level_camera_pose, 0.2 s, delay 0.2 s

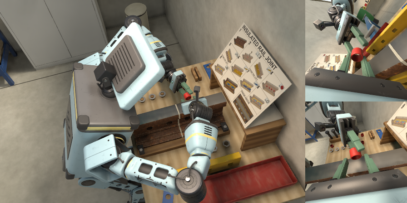R 52 1042 783, -19 59 79, 97 0 23, 49. L 56 1043 816, 53 10 -84, -27 96 -5, 31. Base. Camera 1316, -9 79 60, 99 12 0
R513761446481559579597500523049 L514761454553510416473596495031 B500500500

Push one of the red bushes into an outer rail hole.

R513761446481558579597500523018 L514761454553510416473596495018
